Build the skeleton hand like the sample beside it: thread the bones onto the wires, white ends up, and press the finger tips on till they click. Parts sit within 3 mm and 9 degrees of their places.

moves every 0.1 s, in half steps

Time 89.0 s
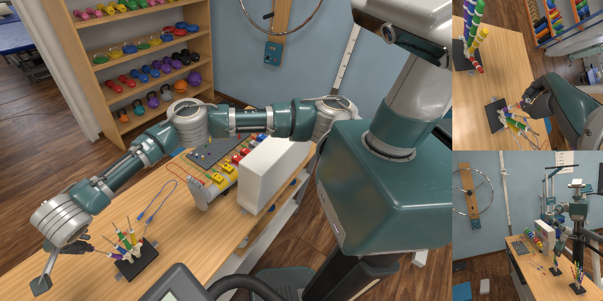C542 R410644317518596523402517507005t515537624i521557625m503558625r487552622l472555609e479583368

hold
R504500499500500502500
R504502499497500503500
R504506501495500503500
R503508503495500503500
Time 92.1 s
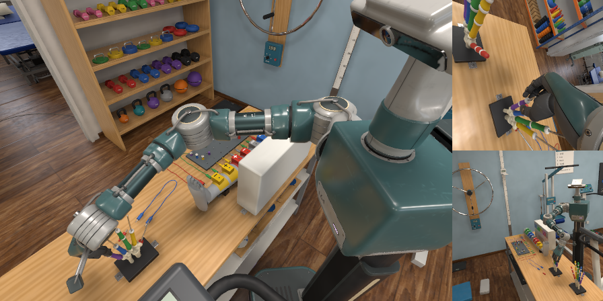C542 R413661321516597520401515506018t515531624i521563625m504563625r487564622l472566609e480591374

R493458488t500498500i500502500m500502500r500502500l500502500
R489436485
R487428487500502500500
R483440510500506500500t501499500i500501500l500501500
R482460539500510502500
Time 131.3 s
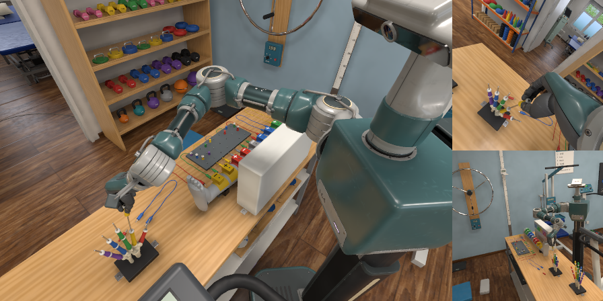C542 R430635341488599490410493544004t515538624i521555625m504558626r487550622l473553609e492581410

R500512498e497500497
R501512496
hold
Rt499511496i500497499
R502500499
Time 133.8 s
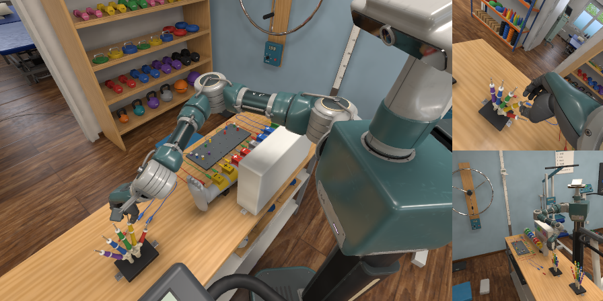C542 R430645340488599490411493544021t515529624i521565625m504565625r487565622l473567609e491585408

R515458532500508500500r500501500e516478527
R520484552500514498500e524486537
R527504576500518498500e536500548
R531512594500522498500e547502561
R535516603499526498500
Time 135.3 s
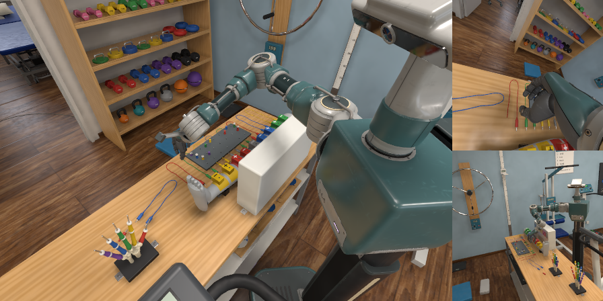C542 R456652411491599496453499588021t515529624i521565625m504565625r487566622l473568609e533584444

R556522592500526498500
R558522590501526496500
R558522590501526496500
R558524590499526498500
R560524591500526498500
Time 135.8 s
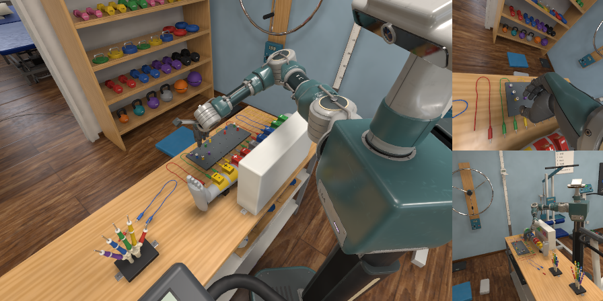C542 R471658436492600498475500597021t515529624i521565625m504565625r487566622l473568609e551583449

R560522591500526498500
R559522588501526496500
R559524588501526496500
R558524590500526498500e537496501
R560522591500526498500e536498503
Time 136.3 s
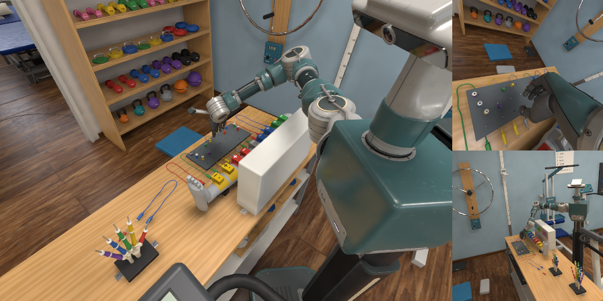C542 R488666464495600499501501600021t515529624i521565625m504565625r487566622l473568609e563581450

R560522591499526496500e529498501
R558522590499526496500e518498500
R559522588500526498500e512498501
R559522588500526498500e506498501
R558522590501526496500e498500501
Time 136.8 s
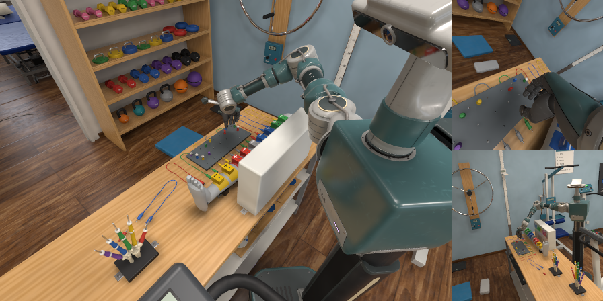C542 R504672489498600499525501597021t515529624i521565625m504565625r487566622l473568609e569581449

R559522588501524496500e489504503
R556524583500524498500e479506501
R548534573500522498500e465508500
R536544556502516499500
R521546532502510499500
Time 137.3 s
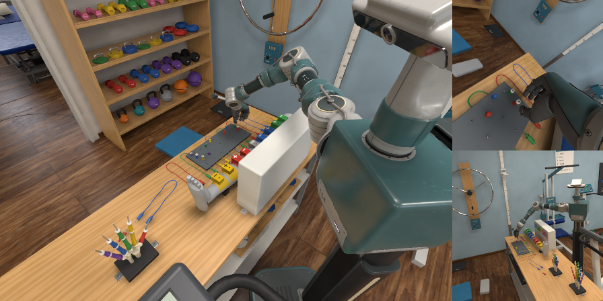C542 R516682508500600500543500590021t515529624i521565625m504565625r487566622l473568609e563582450

R509540513
R504524501
hold
hold
hold
hold
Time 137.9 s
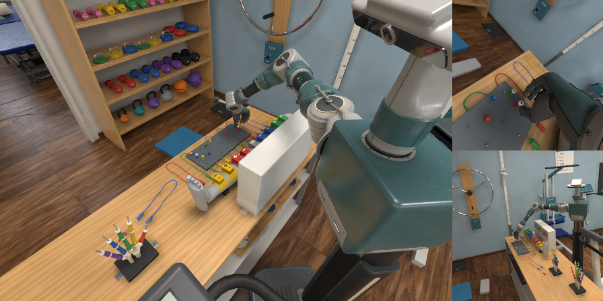C542 R517687509500600500544500590021t515529624i521565625m504565625r487566622l473568609e558584449

hold
R499498496
hold
hold
hold
R501510496t500502500m500499500r500499500l500499500
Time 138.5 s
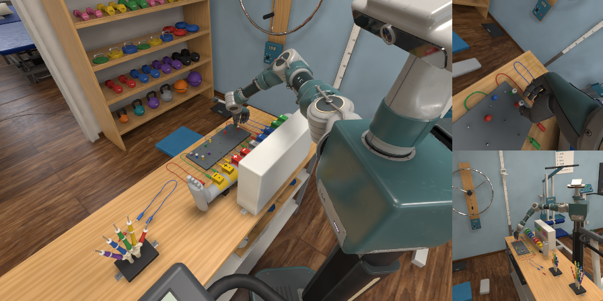C542 R517687509500600500544500590021t515529624i521565625m504565625r487566622l473568609e558584449

R501522496t500506499i499497500m500498500r500496500l500496500
R500530498t500503500i500496500m500496500
R502528499t500502500i500499500m500499500r500495500l500495500
R501518496t500499501i500499500m500498500r500498500l500498500
R503508497t500502500i500496500m500495500r500494500l500495500
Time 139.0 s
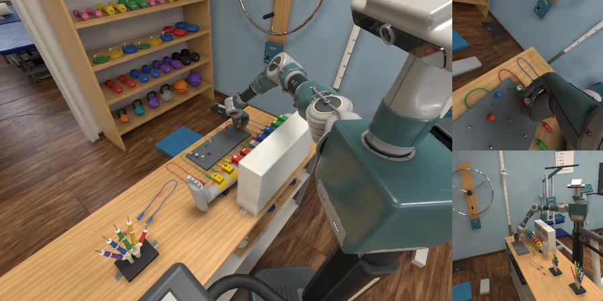C542 R516693509500600500544500590015t515532624i521562625m504562625r487561622l472562609e552587449

Rt500503500r500494500l500494500
Rt500504500i500495500m500495500r500494500
Rt500503500i500495500m500495500r500494500l500494500
Rt500499500i499500500m500497500
Rt500504499i500499499m500499499r500498500l500498500
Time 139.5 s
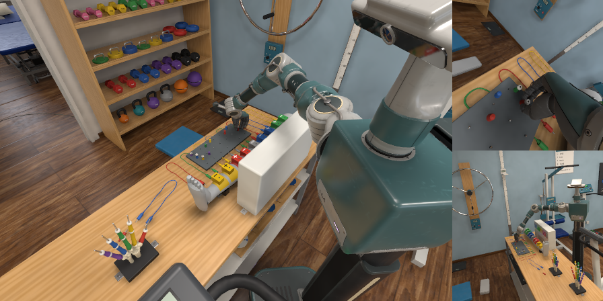C542 R516694509500600500544500590008t515534625i521557626m504556626r487552622l472554610e552587449

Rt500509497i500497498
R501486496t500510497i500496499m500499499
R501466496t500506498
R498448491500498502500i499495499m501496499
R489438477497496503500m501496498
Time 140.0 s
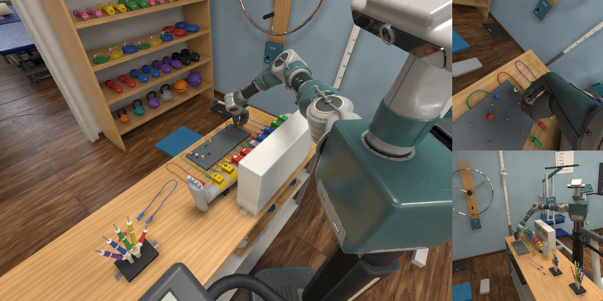C542 R516686508499600500543500590006t516537624i521557626m504557626r487552622l472554610e557584449

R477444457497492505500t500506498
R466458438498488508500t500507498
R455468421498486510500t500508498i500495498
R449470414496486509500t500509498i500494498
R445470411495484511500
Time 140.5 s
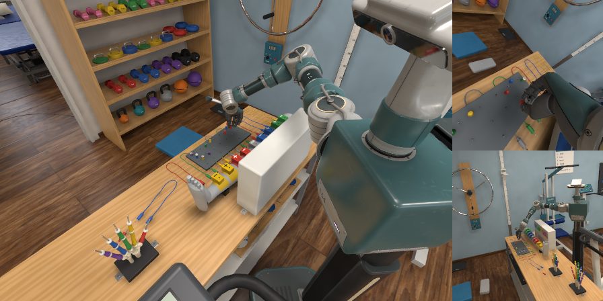C542 R504676490492600496532506594005t516537624i521557625m504557625r487552622l472554610e567580450

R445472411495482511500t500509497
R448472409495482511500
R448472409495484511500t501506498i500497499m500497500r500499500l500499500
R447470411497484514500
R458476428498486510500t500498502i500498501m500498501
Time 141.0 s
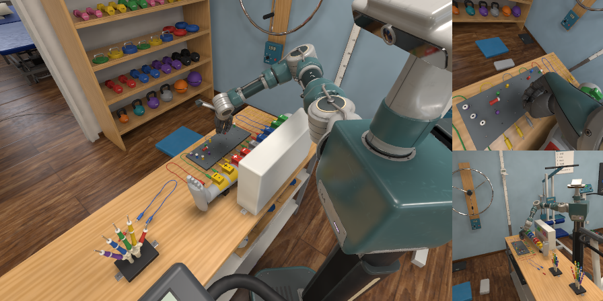C542 R491669468483598492518511598000t515543622i521553624m504553624r487551622l472553610e568580450

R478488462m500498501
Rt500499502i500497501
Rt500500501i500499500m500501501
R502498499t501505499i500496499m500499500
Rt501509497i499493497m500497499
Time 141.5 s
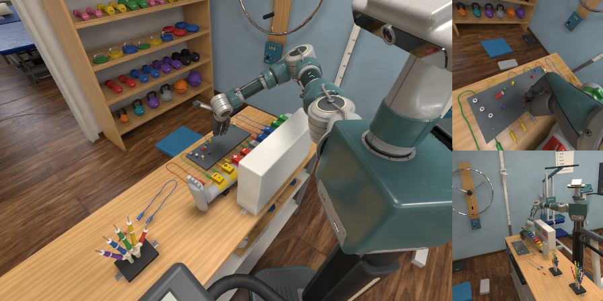C542 R488668463482598490514512598000t515540625i521550626m504551626r487551622l472553610e567580450

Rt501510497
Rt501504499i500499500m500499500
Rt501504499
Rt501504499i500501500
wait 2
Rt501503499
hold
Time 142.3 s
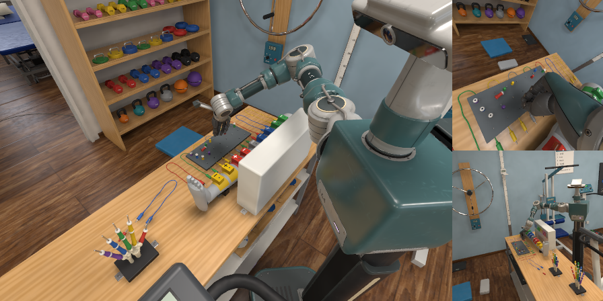C542 R488668463482598490514512598000t514540625i521549625m504550626r487551622l472553610e567580450

hold
hold
hold
hold
hold
Ri501501500
hold
hold
Rt500503499i500502500
hold
hold
hold
hold
Rt501504499i500501500
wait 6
Rt501503499
hold
hold
hold
Rt501504498
hold
hold
R510504517502500499500t501505499
R520510538503498497500t501503499i501504500m500502499r500502500l500502500
R532518563503498495500t500495500i501511502m500508500r500508500l499507500
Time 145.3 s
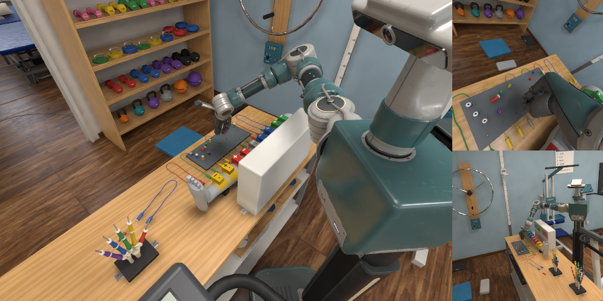C542 R490669467483598491514511598000t514540624i521549625m504550625r487551622l472553610e567580450

R540522582504498493500t500488500i501512500m500512500r501509499l500509500
R543524593506498491500t500487500i500512499m500513500r501510499l500511500
R543524593507498489500t500491500i500513499m500509500r500509500l501508500
R543524593506498491500i500509500l501506500
R543524593506498491500t501500500i500504500
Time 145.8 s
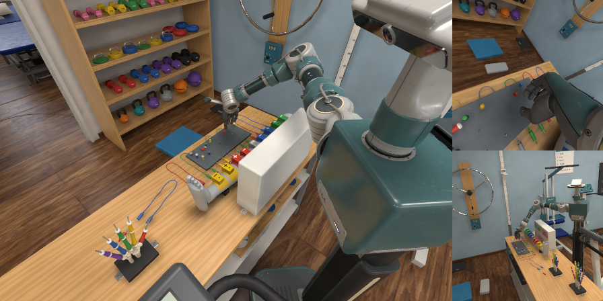C542 R500676492491599495513506599023t514527624i522566626m504565625r488565621l472567610e568579449

R545524593506496491500
R542524590506496491500
R536524579504498491500i499499500
R528524562504500493500
R518530537
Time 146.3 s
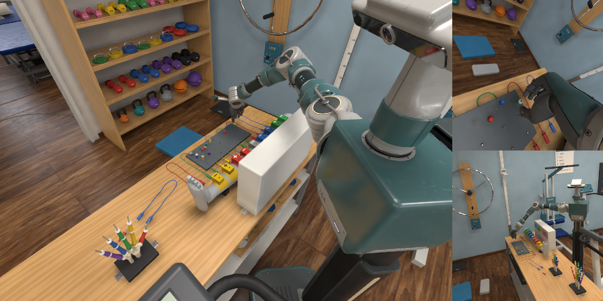C542 R511683515499600499510501599023t515528624i521565625m504565625r487566622l473568610e560582450

R510532517502500499500
R503522503
hold
R503498497502500500500
hold
